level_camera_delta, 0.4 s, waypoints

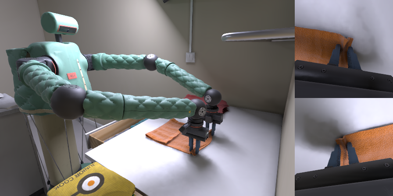R 202 469 678, 0 100 0, -77 0 64, 19. L 334 469 836, 0 100 0, 77 0 -64, 20. Base. Camera 1285, -1 29 96, 100 4 0

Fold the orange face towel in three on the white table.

R495504505500500500488 L495504505500500500487 B500500500
